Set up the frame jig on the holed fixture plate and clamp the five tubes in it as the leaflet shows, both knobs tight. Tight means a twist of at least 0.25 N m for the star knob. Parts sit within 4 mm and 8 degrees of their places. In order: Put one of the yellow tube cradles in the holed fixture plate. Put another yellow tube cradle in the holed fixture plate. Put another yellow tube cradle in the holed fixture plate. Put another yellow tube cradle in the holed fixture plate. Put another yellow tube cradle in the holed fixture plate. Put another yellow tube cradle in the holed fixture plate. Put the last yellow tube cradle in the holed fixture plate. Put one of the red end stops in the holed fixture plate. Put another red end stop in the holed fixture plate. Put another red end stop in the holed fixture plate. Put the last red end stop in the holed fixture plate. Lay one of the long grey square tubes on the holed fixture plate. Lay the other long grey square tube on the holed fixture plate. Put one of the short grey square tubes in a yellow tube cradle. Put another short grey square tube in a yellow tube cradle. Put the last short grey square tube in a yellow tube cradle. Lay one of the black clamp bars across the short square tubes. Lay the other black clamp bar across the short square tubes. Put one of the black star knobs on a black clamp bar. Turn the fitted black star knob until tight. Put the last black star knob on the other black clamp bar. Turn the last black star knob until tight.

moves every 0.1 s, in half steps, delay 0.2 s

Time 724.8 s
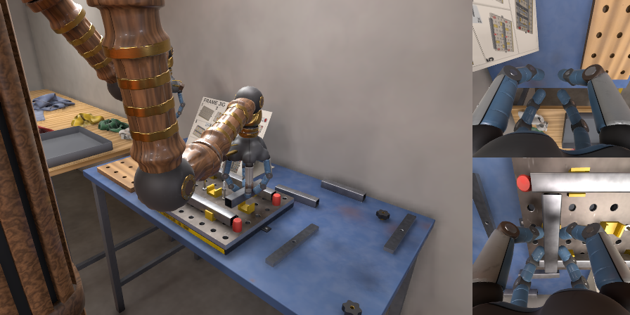C523 R510618472500600499496501600040t500469678i530501677m502529678r471498678e468563377 L425595604500600500505500400042t500531679i531500679m500470679r469500679e413542502

hold
hold
Rm491489495r512509495
R501496496
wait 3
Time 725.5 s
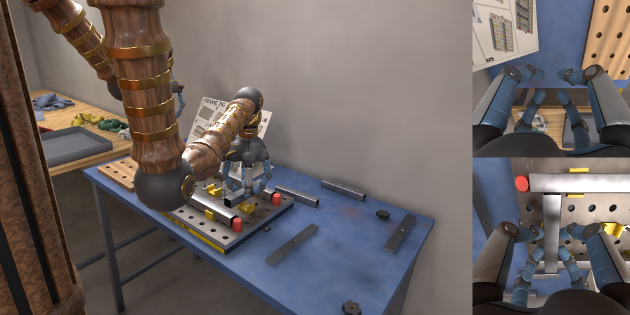C523 R510618472500600500496500600040t500469678i530501677m502529678r471498678e468563377 L425595604500600500505500400042t500531679i531500679m500470679r469500679e413542502

R504502499495500503500
R504506501492498508500
R504506499492498508500t501509496m490488494r512510494
R504506499
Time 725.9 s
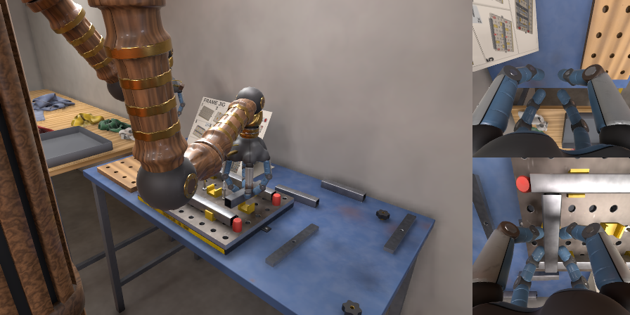C523 R511619472498600497495503600040t500469678i530501677m502529678r471498678e469563378 L424595604500600500505500400042t500531679i531500679m500470679r469500679e413542502

R504504501498500501500
R504502501
R502500499503500497500
R499504496509500494500
